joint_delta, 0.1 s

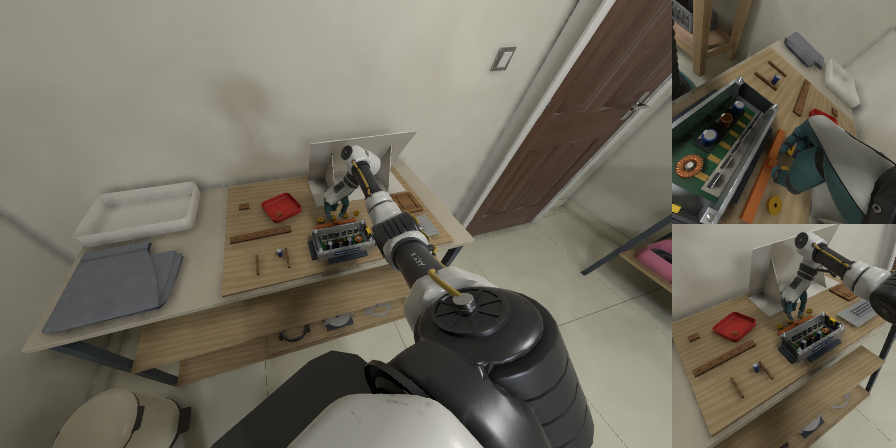R joints 45 35 53 62 -97 -81, 525 -437 70, 0 0 -100, 39 92 0, 12, tips 15 27 124, 15 66 125, 7 43 75, -10 40 66, -21 39 59. Torso joints 357. Base. Head -39 45. Camera 70 -56 658, 52 -44 -73, -63 -78 2

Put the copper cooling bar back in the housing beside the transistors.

R510491457486518470501i500500500m500500500r500500500l500500500 B500500500
